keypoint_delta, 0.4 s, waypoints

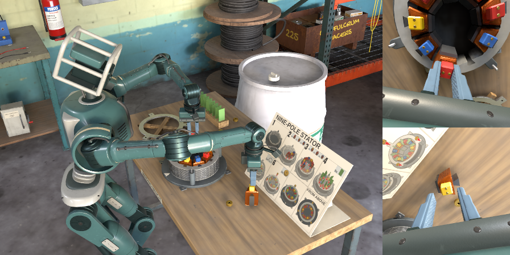R 183 1006 1229, 0 100 -1, -10 -1 -100, 39. L -40 993 1543, 0 100 0, -100 0 6, 20. Base. Camera 1130, -3 53 85, 100 5 0

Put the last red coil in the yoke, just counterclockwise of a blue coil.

R500500500 L500509500519500498479500501 B500500500
